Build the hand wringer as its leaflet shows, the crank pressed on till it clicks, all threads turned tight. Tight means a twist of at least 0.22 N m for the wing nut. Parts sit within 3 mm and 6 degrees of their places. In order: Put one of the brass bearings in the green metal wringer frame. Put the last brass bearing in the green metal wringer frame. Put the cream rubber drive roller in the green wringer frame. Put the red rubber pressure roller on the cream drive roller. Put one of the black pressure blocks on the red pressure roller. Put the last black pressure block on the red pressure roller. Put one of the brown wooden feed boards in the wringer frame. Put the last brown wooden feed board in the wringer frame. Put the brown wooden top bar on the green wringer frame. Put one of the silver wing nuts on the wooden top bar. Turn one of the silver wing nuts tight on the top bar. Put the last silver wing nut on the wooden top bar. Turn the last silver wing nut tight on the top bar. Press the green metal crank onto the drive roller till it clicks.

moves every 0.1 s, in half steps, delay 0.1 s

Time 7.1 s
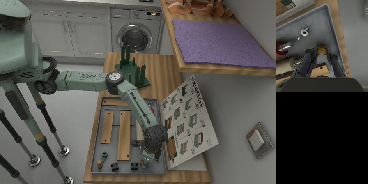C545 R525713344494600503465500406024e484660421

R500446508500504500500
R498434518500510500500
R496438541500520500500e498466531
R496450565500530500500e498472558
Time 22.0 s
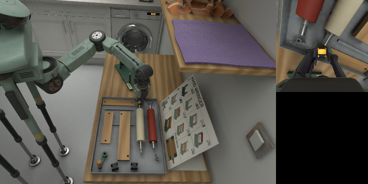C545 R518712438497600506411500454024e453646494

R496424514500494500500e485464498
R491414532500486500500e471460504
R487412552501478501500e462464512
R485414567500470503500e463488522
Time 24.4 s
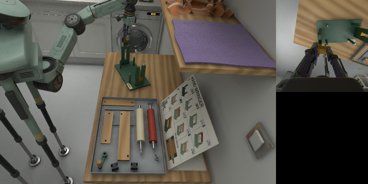C545 R492660538493600497541500409024e418628506

R500530503
R500516500
hold
hold
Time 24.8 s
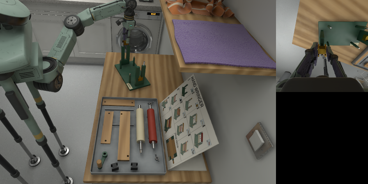C545 R492667540494600497543500410024e416631508

hold
R500502500
R500506500
R501510501499500501500
R501510501
R500510500
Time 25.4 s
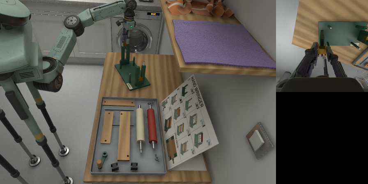C545 R492668540493600497543500410024e416632508

R500510500501500501500
R500510500
R501510499
R500508500
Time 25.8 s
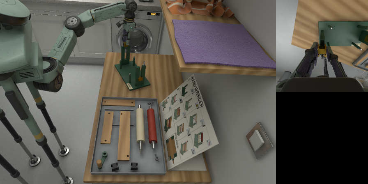C545 R492670540492600497543500410024e416633509

R500508500
hold
hold
hold
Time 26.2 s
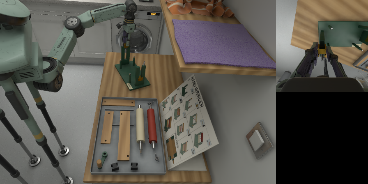C545 R492672540492600497543500410024e416634509

R500508500
R500520500
R500536500e490510507
R500548500e490514509
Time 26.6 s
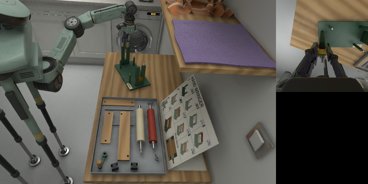C545 R492675540493600497543500410024e415635510

R500552500e488520511
R500556500e489524512
R500556500e491524511
R500552500e492522509
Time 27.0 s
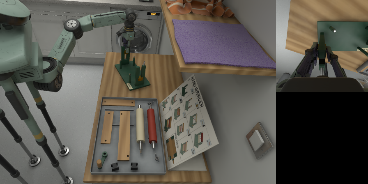C545 R492689540492600497543500410024e412640513

R500544500e494520508
R500532500e494514505
R500522500
R500516500
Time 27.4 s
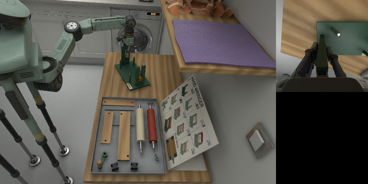C545 R492696540493600497543500410024e411643514

R500514500
R500510500
R500506500
hold
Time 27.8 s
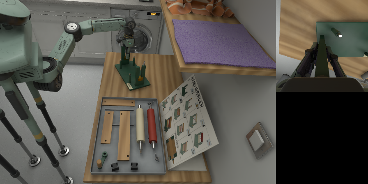C545 R492699540493600497543501410024e411645514

hold
R500500500
hold
hold
hold
R500500500500500500510
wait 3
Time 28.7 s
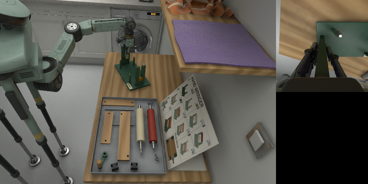C545 R492699540493600497543500410030e411645514

hold
hold
R500486500
R500468500
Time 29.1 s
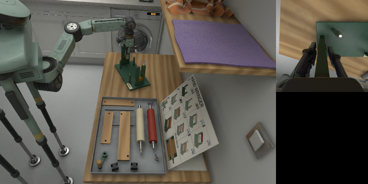C545 R492698540492600497543500410035e411645514

R500440500
R500418500e512462484
R500404500e517454480
R500402497500502500518e521456479
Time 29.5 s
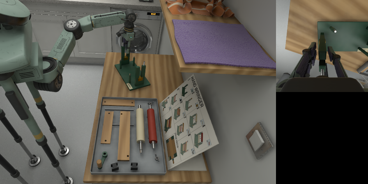C545 R492684540493600497543500410034e412640512

R502408490500504500500e520462477
R504418478500508500500e518464478
R508442458500516500500e507472483
R512468436500526500500e498480491
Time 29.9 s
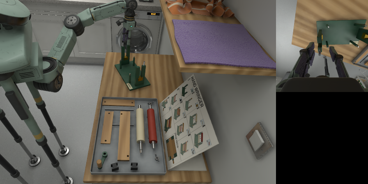C545 R493664535493600497537500407053e416630507

R518490412500536500500e490488495
R520504393499542499500e490492498
R521510385499544499500e497498500
R522512387500544497500e506502500
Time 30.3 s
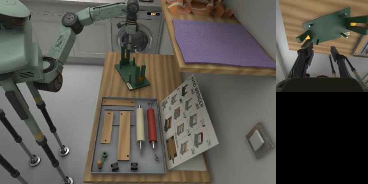C545 R497663516493600500512500401052e415628506

R524516382499546499500e514504498
R521516382497546500500e524504494
R522514381497548497500e532504493
R522514384497546497500e537506491
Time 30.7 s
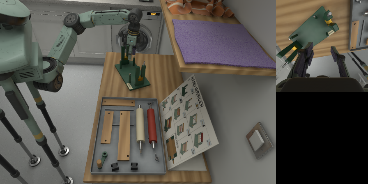C545 R501666490495600502477501403052e418628505

R522516387496546498500e545508487
R522522384497546500500e552510483
R521530388499542499500e555512483
R520538391497542497500e556518482
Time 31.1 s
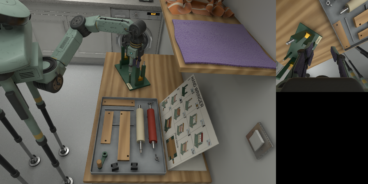C545 R507671462497600503441500419052e431630501

R520544393497542497500e559522479
R522548392497542500500e564522472
R520548391497544500500e569522466
R520548393497542497500e566526463
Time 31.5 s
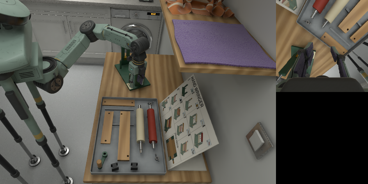C545 R511681438498600502418500442052e445634495

R519548392497542497500e568526456
R520548391496542498500e568528450
R520548393497542500500e565528444
R520548393499542499500e564532440
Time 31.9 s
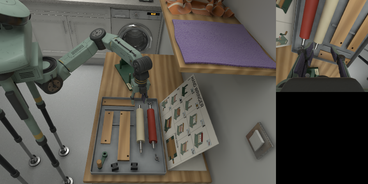C545 R516692414499600501404499471052e460640484

R518548403499538499500e557530441
R516546419497532497500e544526450
R512536447497522497500
R506522473499510499500
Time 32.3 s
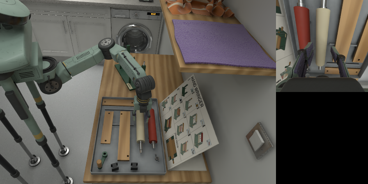C545 R519701397500600500400500494053e469645474

R503510489499504499500
hold
hold
hold
hold
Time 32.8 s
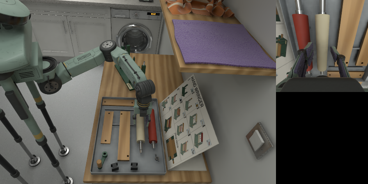C545 R519703395500600500400500497052e471647471

R499508501
R499518501
R500530503
R500536503
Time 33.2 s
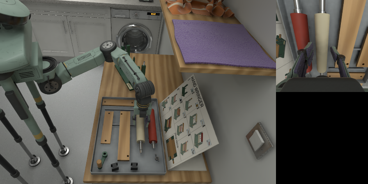C545 R519706395500600500400500497052e471648472

R500536500
R500534500e503512500
R500526500e501504499
R500516500
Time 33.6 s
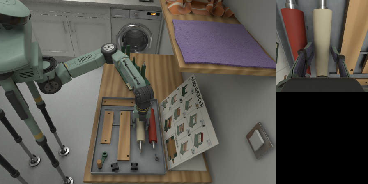C545 R519714395500600500400500497053e472652473

R500506500
hold
hold
R500500500500500500460
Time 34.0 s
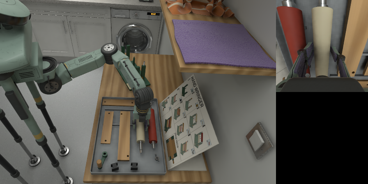C545 R519715395500600500400500497053e472652473

R500500500500500500460
R500500500500500500460
R500500500500500500460
R500500500500500503490
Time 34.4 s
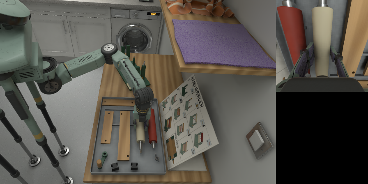C545 R519715395501600500400501497043e472652473

R500500500500500503490
R499500499500500500490
hold
hold
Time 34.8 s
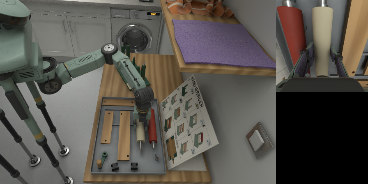C545 R519715395500600500400500497043e472652473

hold
R499486501
R500468503
R501438510500498500500
R497412521e482458510
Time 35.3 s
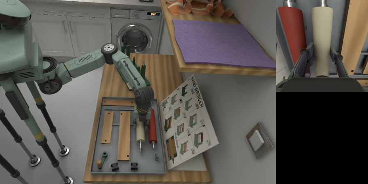C545 R519713396499600500400499497043e472652473

R493408549500494500500e467454529
R490414576501492499500e455460546
R489418593500490500500e447466555
R487420600500488500500e445466552
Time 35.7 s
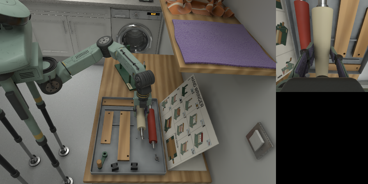C545 R518695406500600500400500493043e465643479

R487418605501488501500e440468550
R487420605501490501500e442472543
R488424610503488500500e440472540
R487434611503488500500e440476538
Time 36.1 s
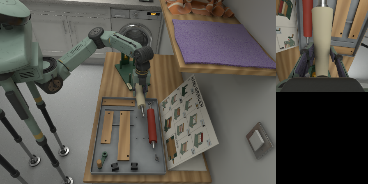C545 R515676431500600499401500484043e449636493

R486446617500488500500e441488539
R485460621500486500500e441496539
R486470628501484501500e441500536
R484476624501486501500e446500530
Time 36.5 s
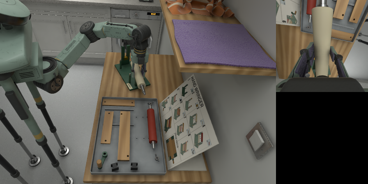C545 R512667454500600499403500476043e439634499

R483480628503486500500e449502527
R483480625503486500500e455502522
R484480624500486500500e464500516
R484482624500486500500e467500514
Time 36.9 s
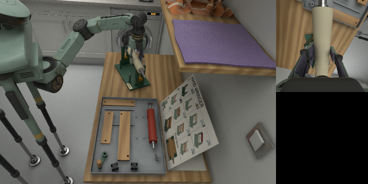C545 R508663484500600499406499465043e426636506

R487494605503488500500e477504510
R490508582503492500500e481508509
R494528551503494500500e485516510
R497540530e487520512
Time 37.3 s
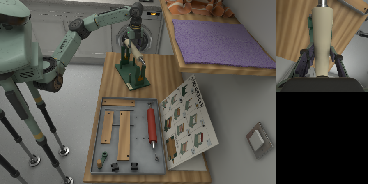C545 R506663504500600499409499458043e422637508

R498538513e491520511
R500526506e493514507
R499514501e496508504
Re500500500
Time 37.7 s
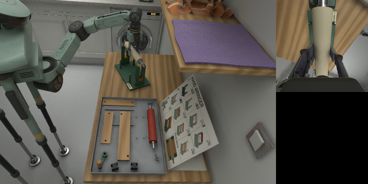C545 R505672509500600500410500457043e420642511

hold
hold
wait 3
R499492499
hold
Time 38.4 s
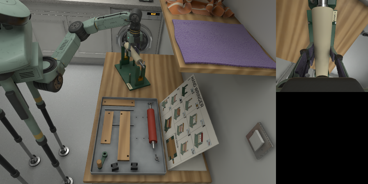C545 R505673509500600500410500457043e420642511

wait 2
R500496500
R499500499
R499504499
R499504499
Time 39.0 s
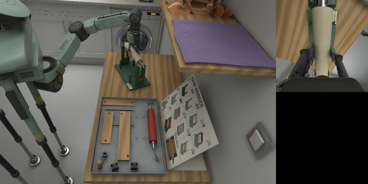C545 R505673508500600500410500457043e420642511

R500504500
R499506501
R499506501
R499504499
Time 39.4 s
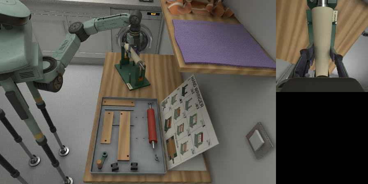C545 R505675509500600500410500457043e420643512

R499500499500500500500
hold
hold
hold
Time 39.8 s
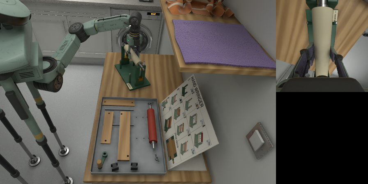C545 R505677509500600500410500457043e419644512

R500504500e496492498
R500514500e489492499
R499530499e484492501
R499542499e486506505
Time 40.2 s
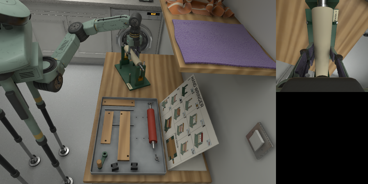C545 R505680509500600500410500457043e418643512

R497550500e491520508
R499552499e492526509
R500542500e495520507
R499530501e496514504
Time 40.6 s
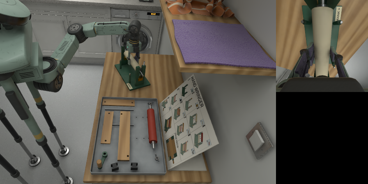C545 R505691508500600499410500456043e416647514

R499518499500500500500e497508503
R499510499e499504501
R500508500e499504501
R500508500e499506501
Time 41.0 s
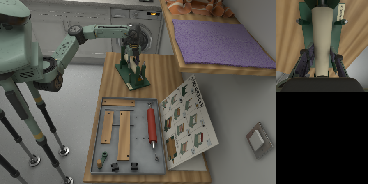C545 R505697508500600499410500456043e416650515

Re500502500
R499496499
hold
hold
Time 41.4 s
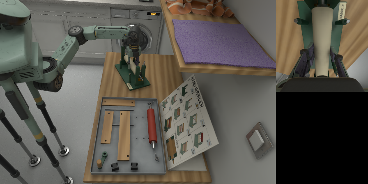C545 R505698508500600500410500456043e416651515

R500500500500500500511
hold
hold
hold
hold
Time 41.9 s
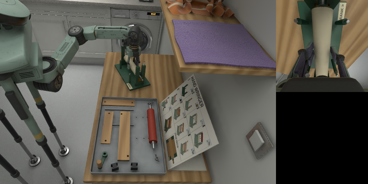C545 R505698508500600500410500456054e416651515

hold
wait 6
R500486500
R500468500
R500444494e503470492
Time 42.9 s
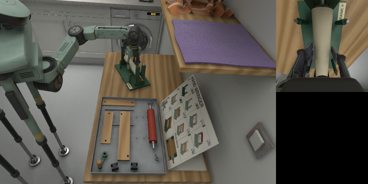C545 R505697508500600500410500456054e416651515

R504424486500502500500e509460486
R511410464500504500500e520454480
R514408444500506500500e528452475
R520406429500508500500e534450469
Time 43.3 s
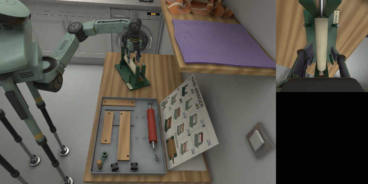C545 R506679503500600500409500458054e420640510

R523412421500510500500e543452464
R523436415499510501500e544462466
R525466411499510501500e543476470
R528496400500510500500e545490473
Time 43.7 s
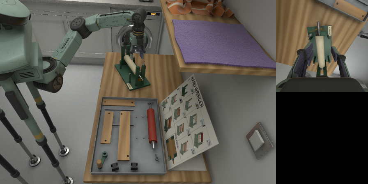C545 R511663485500600499406500465054e429631503

R532518388500512500500e550500474
R530538390500512500500e551508476
R530550393500512500500e552514475
R530556390499512499500e557520471
